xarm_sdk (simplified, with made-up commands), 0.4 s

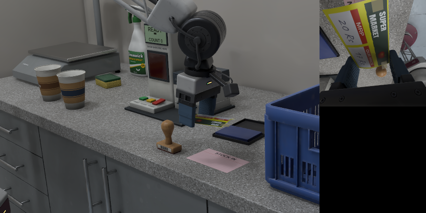R 770 -108 99, -11 8 -99, -62 -78 0, 59. Camera 792 -1208 463, -9 95 -29, 99 7 -7
arm.set_servo_cartesian([770.1, -108.5, 98.5, 179.8, 8.0, -38.3])
arm.set_gripper_position(533)

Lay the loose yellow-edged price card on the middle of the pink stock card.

arm.set_servo_cartesian([779.8, -113.5, 70.5, 179.8, 8.0, -45.3])
arm.set_gripper_position(516)
